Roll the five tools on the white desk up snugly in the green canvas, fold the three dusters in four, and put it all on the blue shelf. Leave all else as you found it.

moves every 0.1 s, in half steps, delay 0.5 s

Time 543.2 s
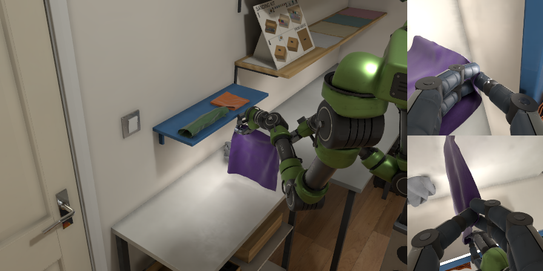C529 R581702595431570517455477414000t500495646i512503648m488504648e677697527 L539702624457570557466429562000t500505646i512497647m488494648e580690497

hold
hold
hold
hold
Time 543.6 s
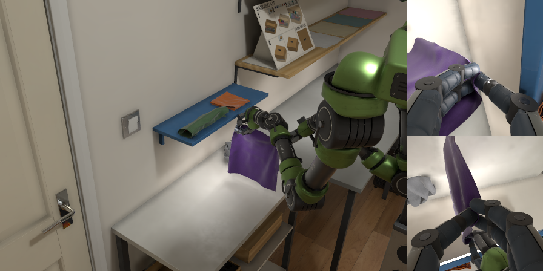C529 R581702595431570517455477414000t500495646i512503648m488504648e677697527 L539702624457570557466429562000t500505646i512497647m488494648e580690497

hold
hold
R493510484 L492510486500498500500
R486520471499500501500 L482520476501498499500
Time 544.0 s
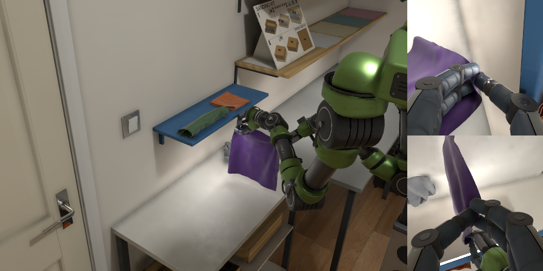C529 R581702595431570517455477414000t500495646i512503648m488504648e677697527 L539702624457570557466429562000t500505646i512497647m488494648e580690497

R475530457497500503500 L470530460501496496500
R470534449496500504500 L461534451503494494500
R463536441 L456534443502494493500
R459536437496498504500 L453536437502494493500
R454536436 L450534434502494493500
R453536434496498504500 L452536433503494492500
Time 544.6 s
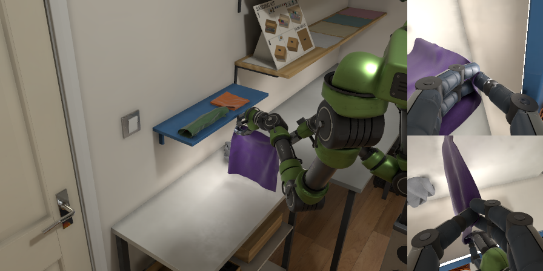C529 R580704593430570517455476414000t500495646i512503648m488504648e679696528 L538703623457570557465429561000t500505646i512497647m488494648e580691495

R454538433496498504500 L452538433502492490500
R456540434496498504500 L454540433502492487500
R459544434496498504500 L456544434500494486500
R460548436494498506500 L459546434500494483500
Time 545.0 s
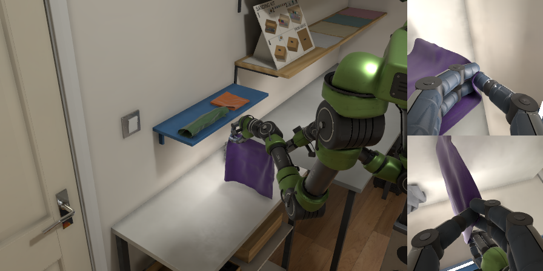C529 R574710584429569516456474414000t500495646i512503648m488504648e682696532 L531709614458571556460430559000t500505646i512497647m488494648e579694487

R463550436496498507500 L460548436499494482500
R464552437496498507500 L460550436499494482500
R467552437494498506500 L463552436499494482500
R468554439496498504500 L463554436497494483500
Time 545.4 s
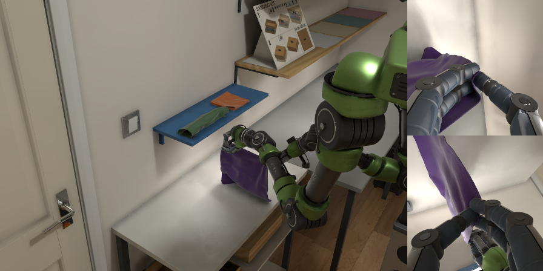C529 R567716574428568514457471414000t500495646i512503648m488504648e681696536 L524715604460573555454432557000t500505646i512496647m488494648e578696480

R470554437496498504500 L466554436497494483500
R470556437497496506500 L469556436497494483500
R471556436497496506500 L469556436500494483500
R473556437497496506500 L469556436500494483500
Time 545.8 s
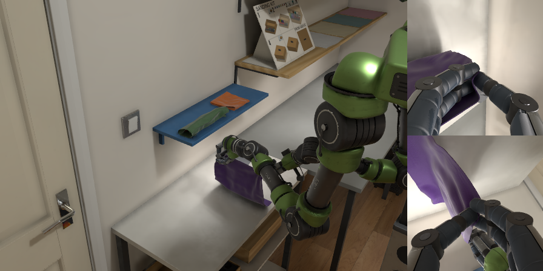C529 R561724565425565512459468415000t500495646i512503648m488504648e680697540 L518723594466577554446437556000t500505646i512496647m488494648e578698473

R473556437496498504500 L469554436499492482500
R473554437494496506500 L470552434497492483500
R473552434491496506500 L469550433497492480500
R474550433491496506500 L469550430497492480500
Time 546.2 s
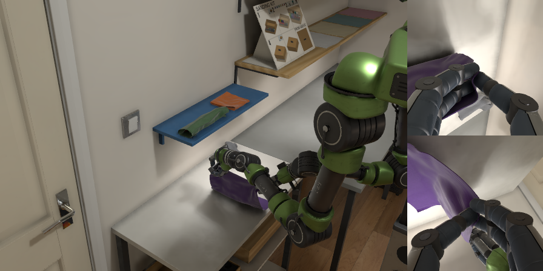C529 R556733555423564509461465415000t500495646i512503648m488504648e677698543 L512732584472581552439443555000t500505646i512496647m488494648e579699468

R471548430489496505500 L467548429497490480500
R469546430489496505500 L467546429497490480500
R469544430490496504500 L466542427499488482500
R469540430491496506500 L464540429500488480500
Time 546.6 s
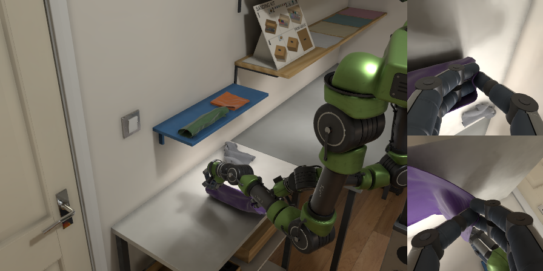C529 R551741545422562507463462415000t500495646i512503648m488504648e672698544 L508741574477583551432449553000t500505646i512496647m488494648e580699464

R469536430494496506500 L464536429500486480500
R469532433496496504500 L466532433500484480500
R473526440 L470526440502486484500
R475522449497498503500 L475522449502488487500
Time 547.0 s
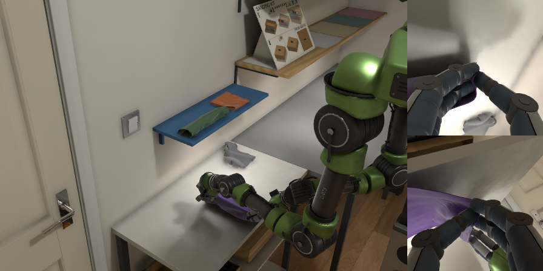C529 R546749535420560502466456417000t500495646i512503648m488504648e666699544 L503748564484586549424458550000t500505646i512496647m488494648e580699462

R484514466 L484514466
L492506480
hold
hold
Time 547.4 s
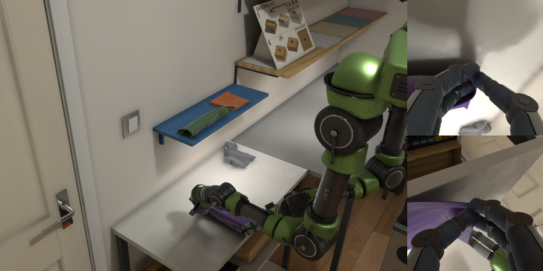C529 R541755524418557499468453418000t500495646i512503648m488504648e659700542 L497754553490587548416466543000t500505646i512496648m488494648e581700460

hold
hold
hold
L501498501
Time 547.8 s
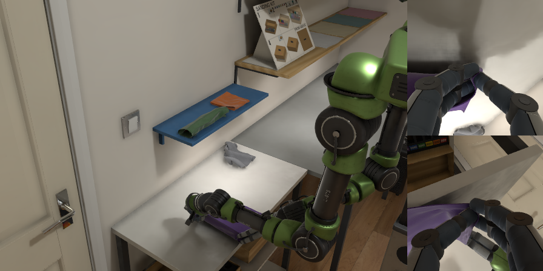C529 R538757519418557498469452418000t500495646i512503648m488504648e656700540 L494757548492587549413470540000t500505646i512496648m488494647e581700460

hold
R504500501
hold
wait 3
R502500490 L502500493501498499500
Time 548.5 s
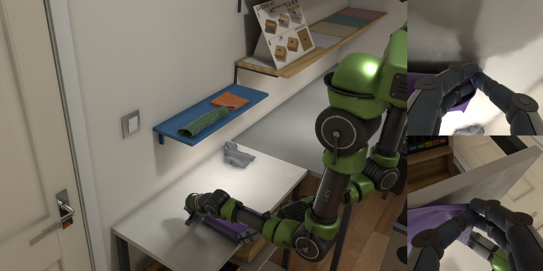C529 R538757519418557498469452418000t500495646i512503648m488504648e656700540 L494757547492587549413470540000t500505646i512496648m488494647e581700460

R502500482 L502502484501496499500
R500500475499500501500 L502502476500494497500
R502502473 L500502475500494497500
L500500480
R503500489499500501500
hold
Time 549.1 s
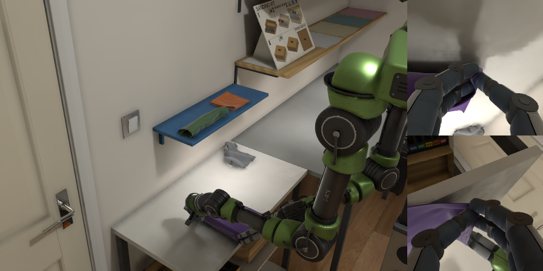C529 R538758519418557498469452418000t500495646i512503648m488504648e656700540 L494757547492587549413470539000t500505646i512496648m488494647e581700460

hold
R501498499
hold
R503498500 L503498500
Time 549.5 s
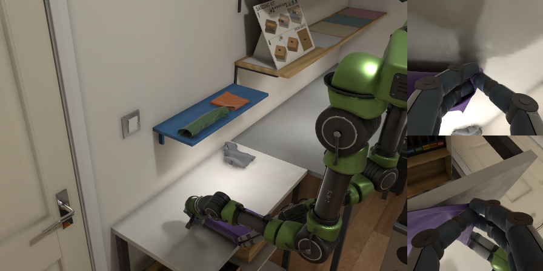C529 R538758515417556497469451418000t500495646i512503648m488504648e655700540 L494757544492587549412471537000t500505646i512496648m488494647e582700458

R508494509501500501500 L507494507500502503500
R517488520503502500500 L514488517500504506500
R524482533504504501500 L519482526500506511500
R529480541506504503500 L526478533498508516500
R533478546506506503500 L528478537497510517500
R535478550504506501500 L532476542494512517500
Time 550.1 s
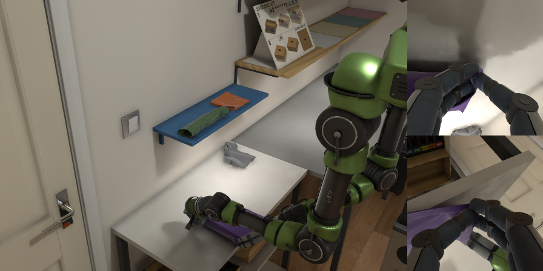C529 R538758515417556497470451419000t500495646i512503648m488504648e655700540 L494757543492587549412471537000t500505646i512496648m488494647e583700458

R536480551503506500500 L530478543494512517500
R537482553503506500500 L533482543494512517500
R539486552503506500500 L535486544494510517500
R539492552503506500500 L536490546494510514500
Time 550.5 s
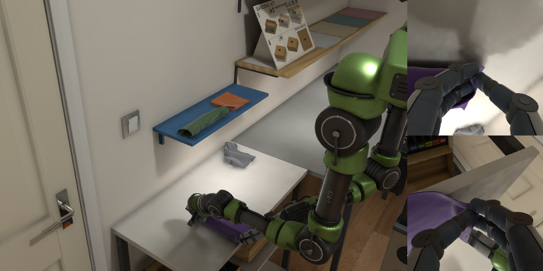C529 R541755520417555499469452418000t500495646i512503648m488504648e660700542 L497755547489587548415466540000t500505646i512496648m488494648e584700458

R539498552503506500500 L535496547494510514500
R539504552501506501500 L536502549493510513500
R539510552501506501500 L536508549491510511500
R539514552501506501500 L537514547491510511500
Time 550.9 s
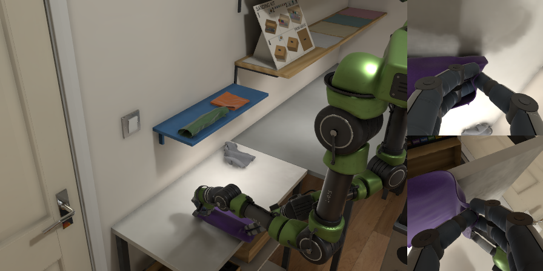C529 R547752528417555503466454418000t500495646i512503648m488504648e667699545 L501752554484587546421460546000t500505646i512496647m488494648e584700458

R537518550503506500500 L537518547491510511500
R537522550503506500500 L536522549491512511500
R535528547503506500500 L535528547489512511500
R533534543501508499500 L532534544486514514500
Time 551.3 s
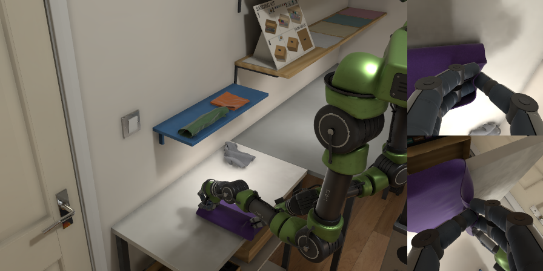C529 R552752536417555506464454419000t500495646i512503648m488504648e673698546 L506751561479587544426457552000t500505646i512496647m488494648e583700460

R530538540 L532536542487514513500
R529538536 L529536536490512513500
R525534532 L526532533494510508500
R522528526 L522528526496508504500
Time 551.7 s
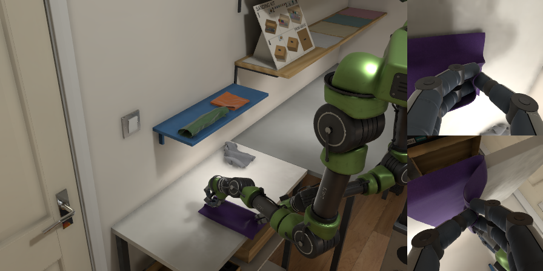C529 R558755544417555509461455419000t500495646i512503648m488504648e679697546 L512755569477588541432455558000t500505646i512496647m488494648e581699464

R517520517 L515520519
hold
hold
hold
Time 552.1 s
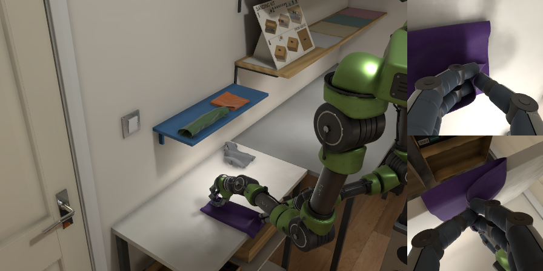C529 R562761551418555512459456420000t500495646i512503648m488504648e682696545 L516760575473589536439455566000t500505646i512496647m488494648e579699469

L501498499
hold
hold
hold
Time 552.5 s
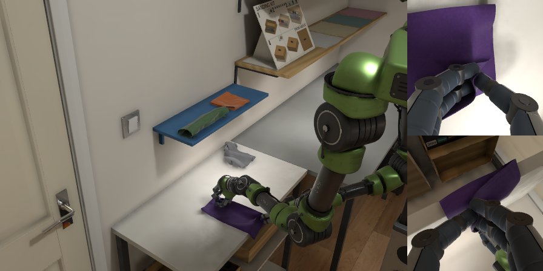C529 R565764554418556512459456420000t500495646i512503648m488504648e684696545 L518763578473589536442455568000t500505646i512497647m488494648e579698471

R499498499
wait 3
R501498499t500513494 L499498501
R504498501t500509495i500492496m500493496 L496496507t500490495i500507496m500508496
R506496503t500497498i500504498m500504498 L494494511t500503498i500496498m500497498
R507496504t500499499i500503499m500502499 L494492514t500502499i500497499m500500499
R508494503t500489500i500512499m500511500 L494492514t500512500i500488500m500491500
R508494503t500483500i500519499m500517500 L494492514t500507500i500493500m500496500
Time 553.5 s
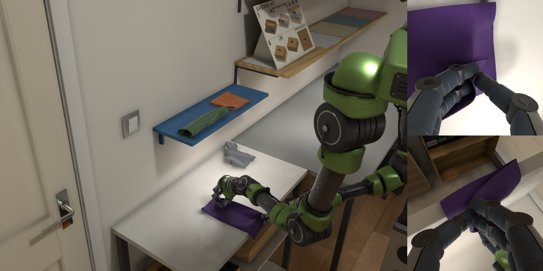C529 R565764554418556512459456420000t500495646i512503648m488504648e683696544 L518763578473589536442455568000t500505646i512497647m488494648e579698471

R508494503t500484500i500517499 L494494514t500513500i500487500m500489500
R508496503t500492500i500509500m500509500 L494494511t500512500i500488500m500488500
R508496503t500499500m500502500 L496494510t500510500
R507496502i500499501 L498496507t500505500i500495500
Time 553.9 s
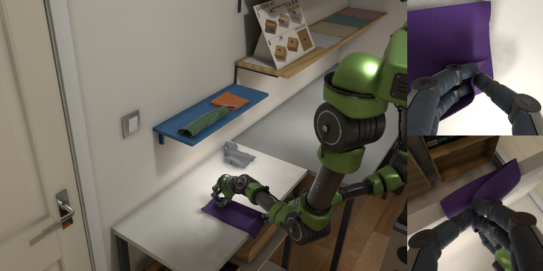C529 R565764554418556512459456420000t500493645i512506647m488506646e684695544 L517763580473589536442455568000t500507645i512493646m488493646e578698473

R504496501 Li500498500
hold
Ri500499500
hold
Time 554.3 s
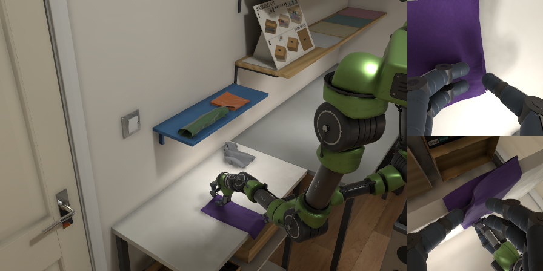C529 R566763555418556512459456420027t500478645i512521646m488521646e686695544 L516762583473589536442455568023t500521645i512480646m488481647e577697475

hold
R514496506t500499500i500501500 L504488496t500501500i500499500m500499500
R528494512501500499500t500497500i500503500m500502500 L509478492501500501500t500503500i500497500m500498500
R537490515510496496500 L516466488507500499500
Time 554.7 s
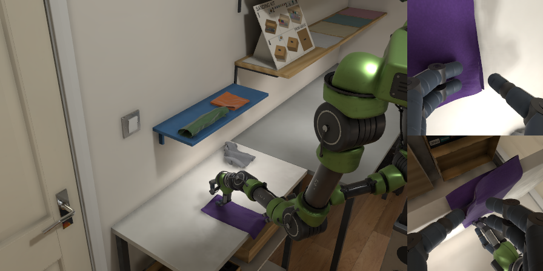C529 R567763556418556512459456420024t500479645i512520647m488520646e686695544 L516762583473589536442455568030t500524645i512477646m488477647e576697476

R538488511520490492500t500496500i500504500m500504500 L519462482510500496500t500504500i500496500m500496500
R532484505529486486500 L523460478516500493500
R525482500533484485500t500496500i500504500m500504500 L526464472517500492500t500503500i500497500m500496500
R520484497534482484500m500503500 L529468467518498493500
R514486497534480484500t500497500i500503500m500504500 L530472462516498496500t500502500i500497500m500497500
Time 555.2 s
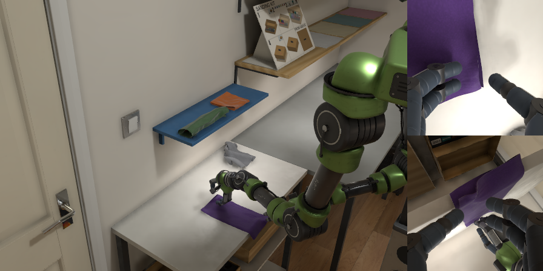C529 R570762557418556512459457420028t500477645i512522647m488521646e689694544 L517759583473589536442455568034t500526645i512475647m488475647e577698474

R510488496534478484500 L532478458511496497500t500502500i500498500
R507492496533478482500t500497500i500503500m500504500 L533482454510496499500t500503500i500497500m500498500
R506494494533478482500 L533486451508494500500t500502500
R503494494534478484500t500497500i500504500m500503500 L532490450508494500500t500502500i500498500m500498500
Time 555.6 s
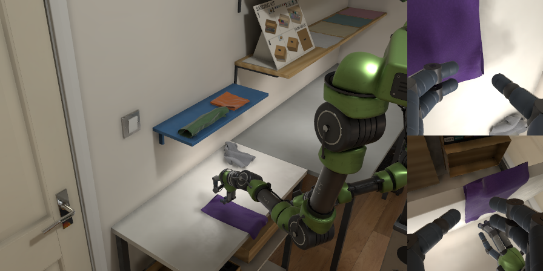C529 R574760558421560515463473411036t500473645i512526647m488525646e692693546 L521754579476587544440451564041t500529645i512472647m488472647e581699466

R503494494534478484500 L531490448507494502500
R500494494534478484500t500497500i500503500m500503500 L531490448507496502500t500503500i500498500m500497500
R500496494533478482500 L531490448507496502500t500502500i500498500
R501496496533478482500t500496500i500503500m500504500 L531492448507496502500t500503500i500497500m500497500
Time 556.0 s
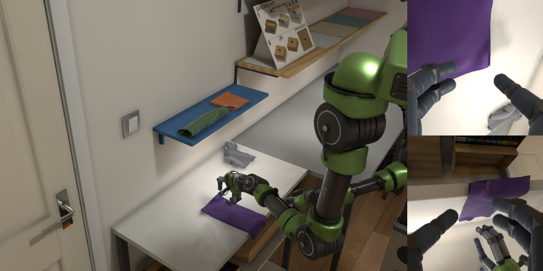C529 R576759558425564517473493404042t500470645i512529647m488529646e692693548 L526751573476584548438448559046t500532645i512469647m488470647e585700457

R501496496533476482500 L532492450508494500500
R501496496534476484500t500496500i500504500m500504500 L532494450507494502500t500503500i500497500m500497500
R500498494534476484500 L533496451507494502500t500502500
R497498494533478482500t500497500i500504500m500503500 L535500452507496502500t500503500i500497500m500497500
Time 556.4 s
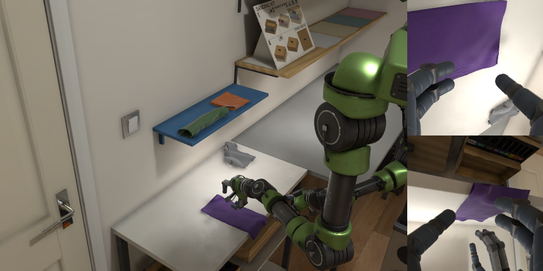C529 R576758557429567520484513402047t500467645i512532647m488532646e691693550 L531749565474582551437446555050t500534645i512468647m488467647e589699448

R496500496533478482500 L537506455506496503500t500502500
R493502496531478481500t500497500i500503500m500503500 L537510458506496503500t500502500i500497500m500498500
R493504496531476481500 L539514460506496506500i500498500
R490504496531476481500t500497500i500503500m500503500 L540518461506496506500t500502500i500497500m500498500
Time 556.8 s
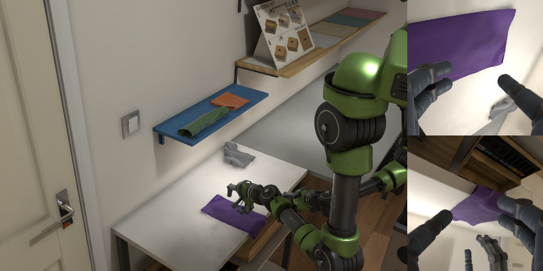C529 R576758557433570524499531405055t500463645i512535647m488535646e690693552 L535748558472580553436443551055t500537645i512465647m488465647e592698439

R490504496530476482500 L543520461506496506500t500502500i500498500
R489504497531476481500t500497500i500504500m500504500 L542520462t500503500i500497500m500497500
R489504497531476481500m500503500 L542520462506498503500i500498500
R489504497531476481500t500496500i500504500m500504500 L540520464504498504500t500503500i500498500m500497500
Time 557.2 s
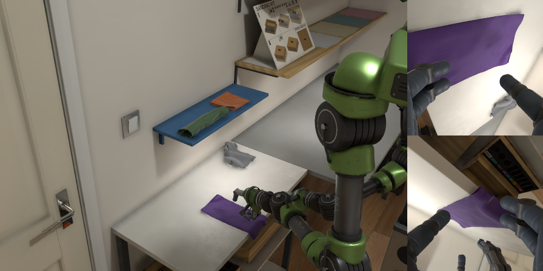C529 R575758556437572528514546413060t500461645i512538647m488538646e688694552 L541749551470578555435441548059t500539645i512462647m488463647e593696431

R489510497531476481500 L539524462506496506500t500502500
R489514500529478481500t500496500i500503500m500503500 L536530465506496506500t500503500i500497500m500497500
R489522503523482486500 L529540469
R487530507516488490500i500502500m500503500 L523550475t500502500i500497500m500497500
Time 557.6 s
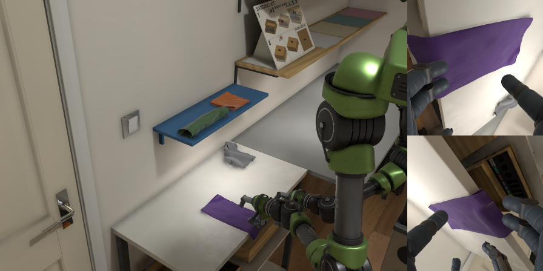C529 R574759556440573532530558424066t500458645i512541647m488541646e687694552 L547753545467576556436438545064t500541645i512460647m488460647e590694425

R487536510m500502500 L516554482
R489538511t500499500 L510552487
R491528508 L504538493
R496516504
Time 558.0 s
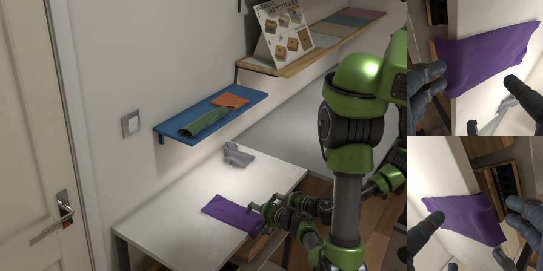C529 R572761556443574537545565438073t500454645i512544647m488544646e685695551 L553757540463573558437435542069t500544645i512458647m488458647e586693421

L501510499
hold
hold
hold
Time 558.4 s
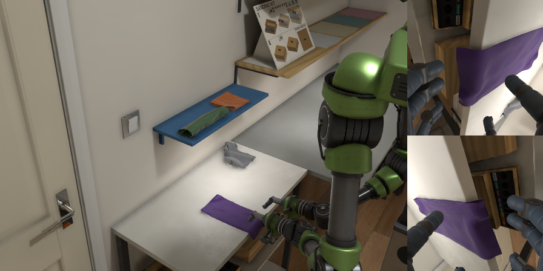C529 R570766557444573538548566442075t500453645i512545647m488546646e682696549 L555765537463573558437435542072t500545645i512456647m488456647e584694423

R497502500 L499502501t500502500i500498500m500498500
R496504501t500499500i500501500m500501500 L496506501t500504500i500496500m500496500
R493506501 L489510503t500505500i500496500
R490510501i500502500 L486514503i500496500m500497500
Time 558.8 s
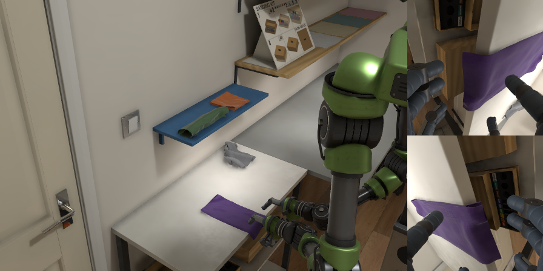C529 R570767557444573538548566442075t500453645i512545647m488546646e681696548 L555766537463573558437435542072t500545645i512456647m488456647e584694423

R489512500i500501500 L484516504t500504500i500496500m500496500
R487512501 L483518505t500504500i500496500m500496500
R482510507 L477516511i500496500m500496500
R476506515 L473512515
R469504522 L466506522
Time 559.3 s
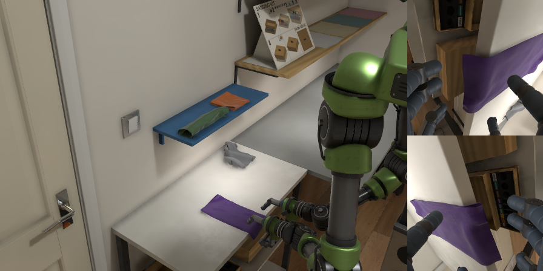C529 R569768558444573538548566442076t500452645i512546647m488546646e680696548 L554768538463573558437435542079t500549645i512453647m488453647e585694424

R464502526 L463502525
R466500525 L466500525
R473500521 L473500521
R483498514 L483500514
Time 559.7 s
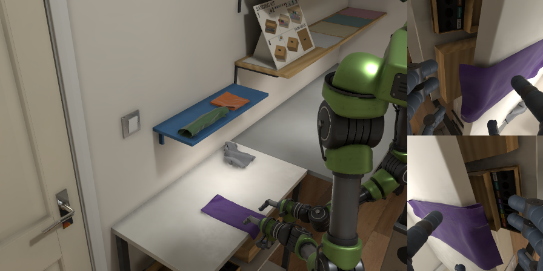C529 R566770559444574538548566442077t500452645i512546647m488546646e678697546 L550770539463573558437435542087t500552645i512448647m488449647e588695427

Rt500502500i500498500m500498500 L491500506t500497500i500504500m500503500
R500496500t500504500m500497500 L500494500i500503500m500501500
R504492496i500497500m500496500 L504490496t500497500i500503500m500502500
R506488494t500502500i500499500m500498500 L510486493t500495500i500505500m500504500
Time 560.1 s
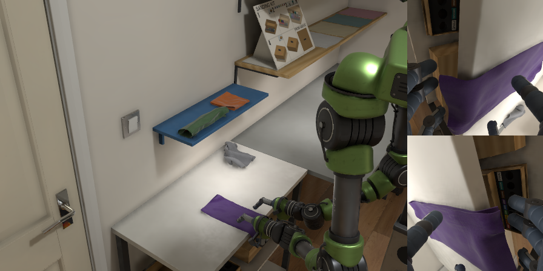C529 R561770562444574538548566442077t500452645i512546647m488546646e674698544 L545771543463573558437435542088t500553645i512448647m488448647e590696431

R506486494t500506500i500495500m500495500 L511484492t500495500i500505500
R506486494t500505500m500495500 L511484492t500495500i500505500m500504500
R507486493t500505500i500495500m500495500 L510484493t500495500i500505500m500508500
R506486492t500504500i500495500m500495500 L510484493t500495500i500505500m500504500
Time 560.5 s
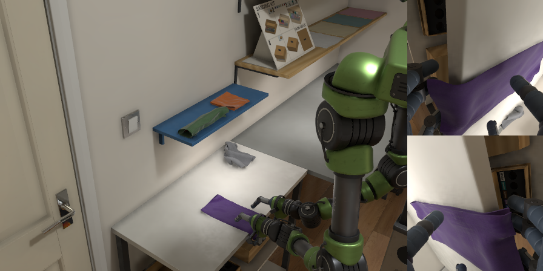C529 R560770563444574538548566442072t500455645i512545647m488544646e674698543 L544770544463573558437435542083t500550645i512451647m488450647e590696432

R506488492t500505500i500495500m500495500 L510484493t500495500i500505500m500508500
R506488494t500505500i500495500m500495500 L510484493t500495500i500505500m500505500
R506486494t500505500i500495500m500495500 L510484493t500495500i500509500m500508500
R506486494t500505500i500495500m500495500 L510484493t500495500i500505500m500505500
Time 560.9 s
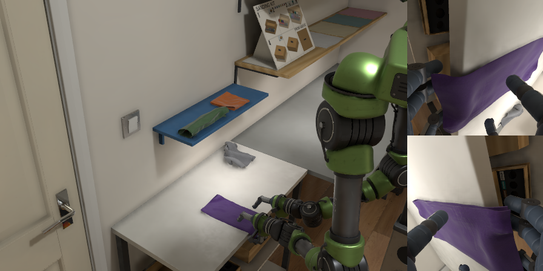C529 R561768562444573538548566442063t500460645i512541647m488539646e675698544 L546768542463573558437435542073t500545645i512456647m488454647e590696429

R507488493i500495500m500496500 L510484493t500495500i500505500m500505500
R506490494t500503500i500497500 Lt500495500i500504500m500505500
Rt500501500i500497500m500498500 Lt500498500i500502500m500502500
Rt500504499i500497499m500497499 Lt500494499i500505499m500505499
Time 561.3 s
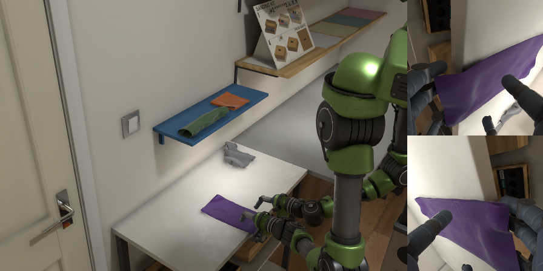C529 R561766561444573538548566442052t500465645i512535647m488534647e676698545 L547765541463573558437435542060t500539645i512462647m488462647e590695427

Rt500500501i500499500m500499500 Lt500498500i500502500m500502500
R500500500t500499500 Lt500494499i500505499m500505499
Lt500501500i500500501m500501500
Rt500499500 Lm500499500
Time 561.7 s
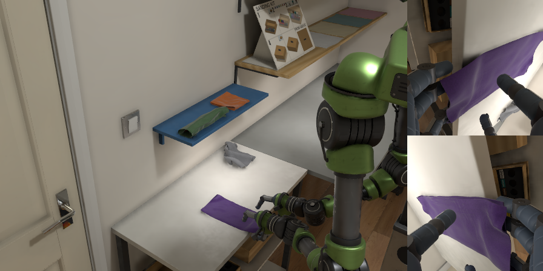C529 R562764560444574538547566442045t500469645i512531647m488531647e678697545 L548764541463573558437435542050t500534646i512467647m488467647e589695425

Lm500499500
R501500499t500502500i500498500m500499500 L503500500t500498500i500502500m500501500
R503500497t500505499i500495499m500496499 L506500500t500494499i500505499m500505499
R504502496t500505500i500494500m500495500 L508502500t500496500i500506499m500505500
R504502496t500505500 L511504500t500496501i500505500m500505500
R504502496t500504500i500495500m500496500 L510504499t500497501i500504500m500504500
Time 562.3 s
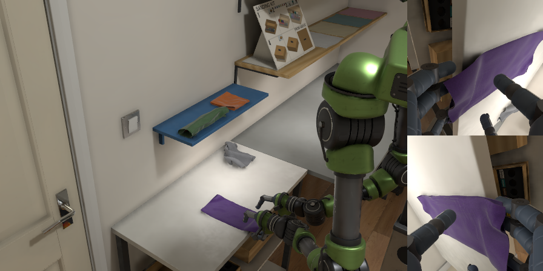C529 R562764561444573538548566442044t500469646i512530647m488530646e678697545 L548764541463573558437435542046t500532645i512469647m488469647e589694425

R504502493t500504500i500495500m500496500 L510504496t500496500i500504500m500504500
R504502493t500505500i500495500m500496500 L510502496t500495500i500505500m500504500
R506502494i500495500m500496500 L509502494t500495500i500505500m500504500
R506502494t500504500i500495500m500496500 L507502496t500496500i500504500m500504500
R506502494t500504500i500495500m500496500 L507502496t500495500i500505500m500504500
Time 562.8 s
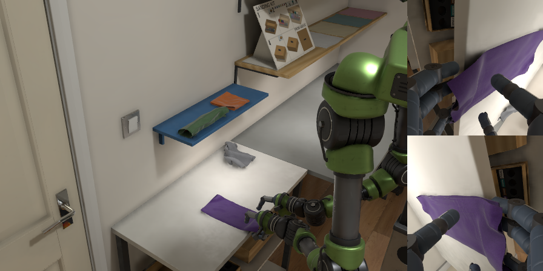C529 R562765560444573538547566442034t500474645i512525647m488526646e678697545 L549764541463573558437435542036t500527645i512475646m488474646e588695425

R506502492t500504500i500495500m500490500 L507502496t500495500i500505500m500510500
R506502492t500504500i500495500m500496500 L507502496m500504500
R506502494t500504500i500495500m500496500 L507502496t500495500i500505500m500504500
R506502494t500504500i500495500m500495500 L509502494t500495500i500505500m500505500
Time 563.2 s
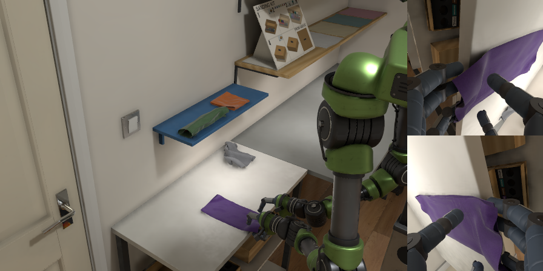C529 R563765559444573538548566442024t500479645i512519647m488521646e678697546 L551764540463573558437435542025t500521645i512480646m488479646e588694425

R504502496t500504500i500495500 Lt500495500i500505500
R504502496t500504500i500495500 Lt500495500i500505500
Rt500504500i500494500m500495500 Lt500495500i500505500m500505500
Rt500504500i500494500m500495500 L501500499t500495500i500505500m500505500
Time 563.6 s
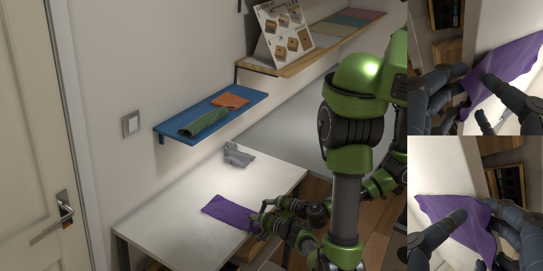C529 R564765558444573538548566442014t500483645i512514647m488515646e678697546 L552765540463573558437435542015t500516645i512485646m488485646e587694425

Rt500504500i500494500m500495500 Lt500495500i500505500m500505500
Rt500505500i500494500m500495500 Lt500494500i500505500m500506500
Rt500506500m500494500 Lt500494499i500506499m500507499
Rt500502499m500494499 Lt500498499i500507499m500508499
